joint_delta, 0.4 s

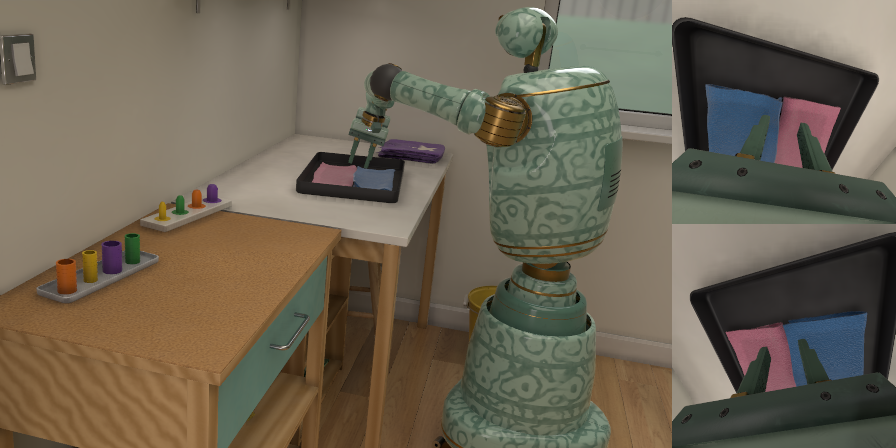R joints 87 20 -56 56 95 -108 -52, 707 -191 854, 21 10 -97, -88 -42 -23, 38. L joints 116 3 -113 72 120 -87 28, 607 10 856, 21 9 -97, 89 40 23, 38. Torso joints 207. Base. Camera -441 1869 1361, 49 -81 -32, -84 -53 7

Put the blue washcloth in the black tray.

R507502501505510486509500 L507501503502509492502500 B500500500
